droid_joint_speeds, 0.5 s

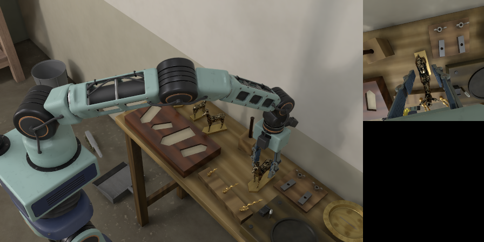R joints 51 68 29 62 -33 58 -18, 545 -381 87, -1 0 -100, -4 -100 0, 55. Torso joints 451. Base. Camera -243 -759 1081, 52 50 -69, 69 -72 0

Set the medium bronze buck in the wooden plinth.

[0.00, 0.02, -0.01, -0.01, -0.01, -0.02, -0.01, 0.96, 0.000, 0.000, 0.000, 0.000]
